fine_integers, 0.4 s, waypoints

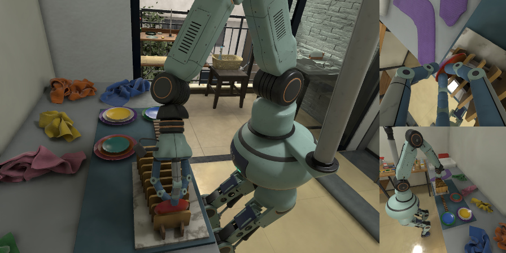R 353 270 120, 4 58 -81, 2 -81 -58, 11, tips 0 -16 146, 10 6 145, -10 6 145. Base. Camera 440 627 548, -24 -81 -53, -97 23 9
35334,26996,11953,-25196,-81,-513,1082,0,-1579,14617,1050,635,14535,-1035,642,14505,0,0,0

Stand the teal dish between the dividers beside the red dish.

35208,25397,14432,-25193,-78,-516,2478,0,-2027,14657,1804,1009,14685,-1709,964,14659,-19,-13,-2
